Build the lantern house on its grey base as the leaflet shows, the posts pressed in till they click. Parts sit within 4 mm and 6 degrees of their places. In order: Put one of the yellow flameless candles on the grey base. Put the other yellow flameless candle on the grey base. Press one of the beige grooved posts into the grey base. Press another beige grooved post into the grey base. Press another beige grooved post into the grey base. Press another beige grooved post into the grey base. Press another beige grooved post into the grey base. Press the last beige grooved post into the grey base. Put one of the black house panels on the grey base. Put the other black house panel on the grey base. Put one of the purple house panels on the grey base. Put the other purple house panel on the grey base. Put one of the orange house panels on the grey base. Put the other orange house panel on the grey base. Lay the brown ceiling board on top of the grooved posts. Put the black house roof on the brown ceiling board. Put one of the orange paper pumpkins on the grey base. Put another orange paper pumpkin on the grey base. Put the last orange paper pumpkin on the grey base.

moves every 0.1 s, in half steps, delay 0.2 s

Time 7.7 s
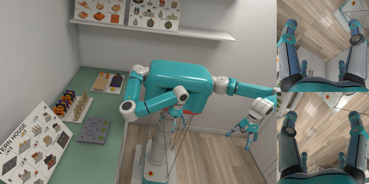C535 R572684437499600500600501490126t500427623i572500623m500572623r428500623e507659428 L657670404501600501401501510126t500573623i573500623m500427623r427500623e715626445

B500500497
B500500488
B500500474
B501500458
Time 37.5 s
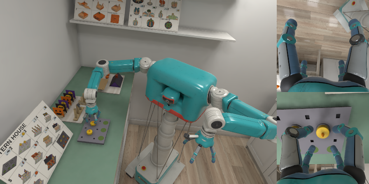C535 R444718465500600500577500564058t500464623i536500623m500536623r464500623e452654537 L592670377501600500423501564126t500573623i573500623m500427623r427500623e663626379

R452462521500532500500t500503499i496500499m500496499r505500499
R447458523500538500500t500506498i490500497m500490497r510500497
R447458525500538500500t500501500i499500500m500500501r501500500
R447460525500538500500t500504499i494500499m500495499r506500498
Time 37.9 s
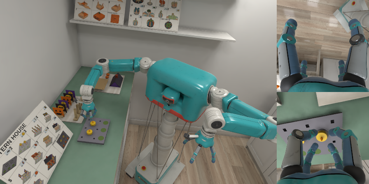C535 R435712469500600500589500546037t500475623i525500622m500525622r476500623e451650539 L592670377501600500423501564126t500573623i573500623m500427623r427500623e663626379

R447458525500538500500t500499501i501500501m500501501r498500501
R447458523500538500500t500502499i497500499m500496499r503500499
R447460523500536500500t500498501i502500501m500502501r497500501
R451472523500534500500t500502499i496500499m500496499r504500499
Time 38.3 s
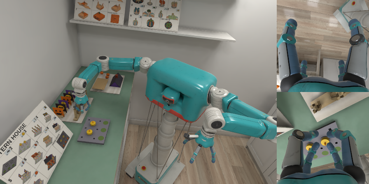C535 R424704474500600500598500519030t500478622i521500622m500522622r480500622e451646541 L592670377501600500423501564126t500573623i573500623m500427623r427500623e663626379

R456486521500532500500t500506498i491500497m500491497r509500497
R474512513500520500500t500508497i489500495m500489495r511500495
R490528504t500497502i505500502m500504502r495500502
R500524502
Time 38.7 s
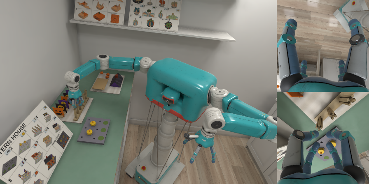C535 R413699478501600500600499495021t500482621i516500620m500516621r485500620e451645540 L592670377501600500423501564126t500573623i573500623m500427623r427500623e663626379

hold
hold
hold
R496512498t500505500i496500500m500496500r504500500
